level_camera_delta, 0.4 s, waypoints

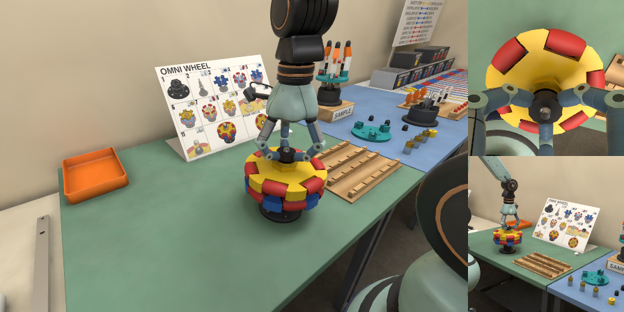R 100 237 392, 0 100 -1, 92 1 40, 31, tips 0 -24 132, 21 11 132, -20 12 132. Base. Camera 376, -1 51 86, 100 2 0

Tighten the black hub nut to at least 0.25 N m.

R500499500500606499486t500513492i482491487m517489487 B499500500
